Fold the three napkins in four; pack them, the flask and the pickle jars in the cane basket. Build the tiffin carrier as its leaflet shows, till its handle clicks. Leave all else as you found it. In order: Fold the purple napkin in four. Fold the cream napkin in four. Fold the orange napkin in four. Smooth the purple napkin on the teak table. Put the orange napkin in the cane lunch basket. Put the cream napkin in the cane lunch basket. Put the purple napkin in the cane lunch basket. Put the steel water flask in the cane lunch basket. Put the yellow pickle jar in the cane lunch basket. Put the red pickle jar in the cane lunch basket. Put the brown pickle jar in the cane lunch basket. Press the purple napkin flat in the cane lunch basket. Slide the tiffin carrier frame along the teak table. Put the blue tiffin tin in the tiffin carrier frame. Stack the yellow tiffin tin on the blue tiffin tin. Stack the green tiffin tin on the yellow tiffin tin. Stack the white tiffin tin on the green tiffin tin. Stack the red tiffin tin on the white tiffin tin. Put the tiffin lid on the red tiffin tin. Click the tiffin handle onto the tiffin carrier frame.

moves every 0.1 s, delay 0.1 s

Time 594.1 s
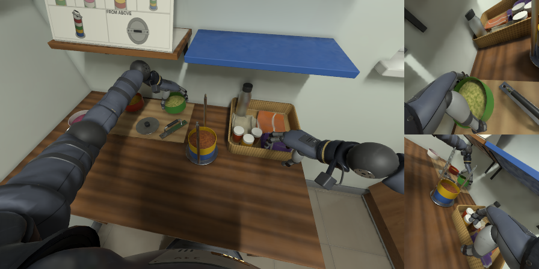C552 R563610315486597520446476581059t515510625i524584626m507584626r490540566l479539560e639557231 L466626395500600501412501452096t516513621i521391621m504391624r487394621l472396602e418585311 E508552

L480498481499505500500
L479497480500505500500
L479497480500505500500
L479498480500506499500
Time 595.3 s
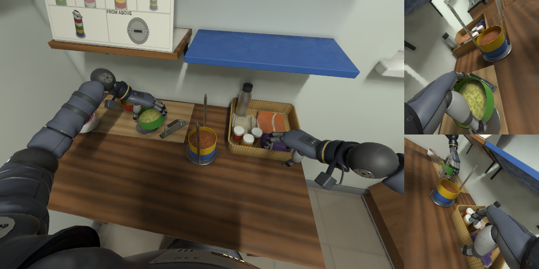C552 R563610315486597520446476581059t515510625i524584626m507584626r490540566l479539560e639557231 L444622365501600501402501479096t516513621i521391621m504392624r488394622l472396602e392588291 E508552

L508487479500509500500
L515484482499510500500
L518483483499510500500r500506501
L518484484500509500500
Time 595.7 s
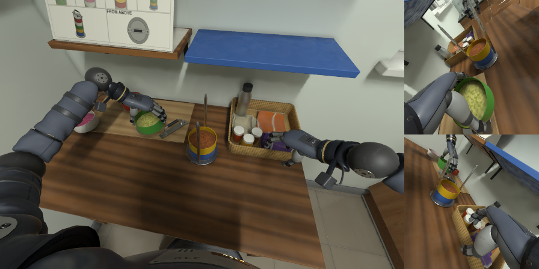C552 R563610315486597520446476581059t515510625i524584626m507584626r490540566l479539560e639557231 L448616357501600500400501494096t516513621i521392621m504392625r487394622l472396602e390586290 E508552

L518485485500509500500
L519487486500508500500
L521490490500507500500
L523494493500506500500
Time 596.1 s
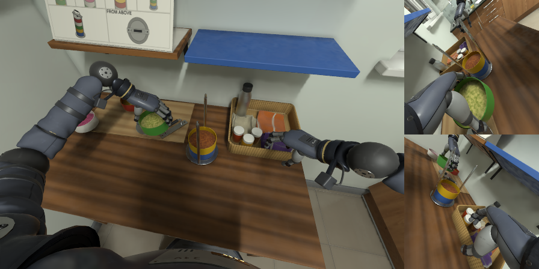C552 R563610316486597520446476581059t515510625i524584626m507584626r490540566l479539560e639557231 L456611350500600501400500506096t516513621i521392621m504392625r487395622l472396602e393587293 E508552

L523495494500505500500
L522495494500504500500
L521495494500504499500
L519496494500504499500
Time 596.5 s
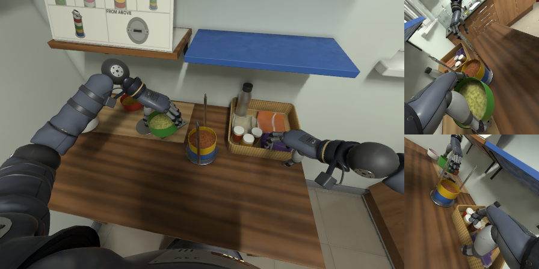C552 R563610315486597520446476581059t515510625i524584626m507584626r490540566l479539560e639557231 L465609348500600500401500513096t516513621i521392621m504392625r487395622l472396602e396587296 E508552

L518496495500504500500t496488502m501515502r501505501
L516496495500504500500
L509497497
hold
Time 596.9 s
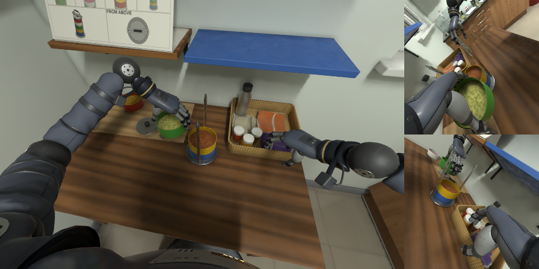C552 R563610315486597520446476581059t515510625i524584626m507584626r490540566l479539560e639557231 L473608346501600500402501520096t516513621i521392621m504392625r487395622l472396602e401588300 E508552

hold
hold
L505500499501500501500
L510500497
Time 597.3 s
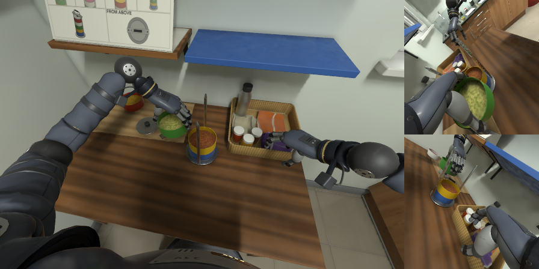C552 R563610315486597520446476581059t515510625i524584626m507584626r490540566l479539560e639557231 L474608346501600500402501519096t516513621i521392622m504392625r487395622l472396602e402588300 E508552

L513500496501500502500
L513500496501500502500
L514500496502500502500
L515500495502500502500
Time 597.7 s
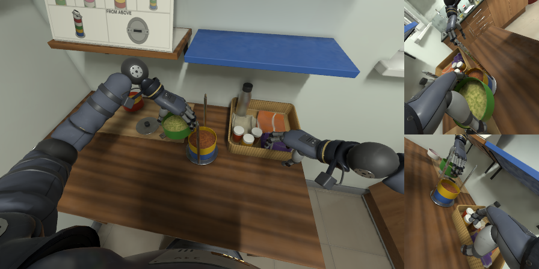C552 R563610315486597520446476581059t515510625i524584626m507584626r490540566l479539560e639557231 L479608344498600502402497520096t516513621i521392622m504392625r487395622l472396602e405589302 E508552

L516500495501500502500
L518500495501500501500
L518500496501500501500
L517501496
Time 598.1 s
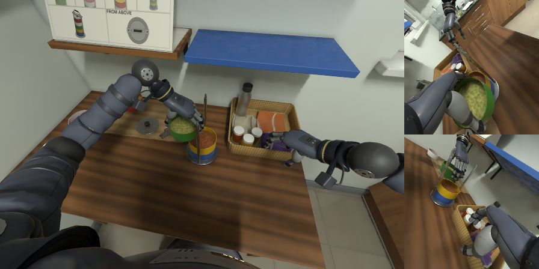C552 R563610315486597520446476581059t515510625i524584626m507584626r490540566l479539560e639557231 L485609343495600504402495519096t516513621i521392622m504392625r487395622l472396602e408590303 E508552

L517501497
L517500496i499505501r501506502
L516500496
L516500496
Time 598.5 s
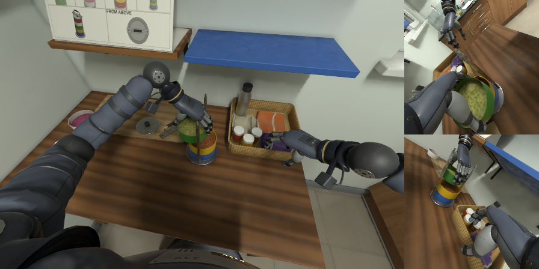C552 R563610315486597520446476581059t515510625i524584626m507584626r490540566l479539560e639557231 L494609341495600504402494519096t516513621i521392621m504392625r487395622l472396602e415591306 E508552

L515500497
L513501497
L509503498
L507504498
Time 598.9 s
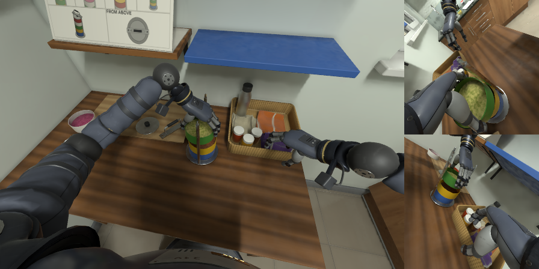C552 R563610315486597520446476581059t515510625i524584626m507584626r490540566l479539560e639557231 L500610340495600504402494519096t516513621i521392621m504392625r487395623l472396602e418592307 E508552

hold
hold
hold
hold
L500500500
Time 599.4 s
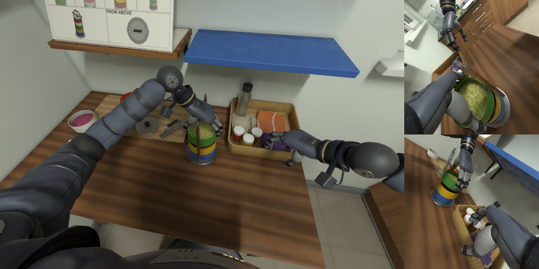C552 R563610315486597520446476581059t515510625i524584626m507584626r490540566l479539560e639557231 L501611339495600504402494520096t516513621i521392621m504392625r487395623l472396602e419592307 E508552

L500501500
L500501499
L500501499
L501502500
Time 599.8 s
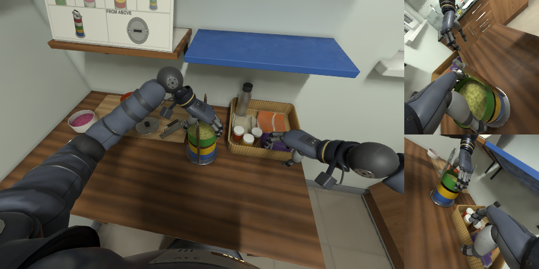C552 R563610315486597520446476581059t515510625i524584626m507584626r490540566l479539560e639557231 L501612339495600504402494519096t516513621i521392621m504392625r487395623l472396602e419592307 E508552

hold
L500501500
L500501499
L500502499
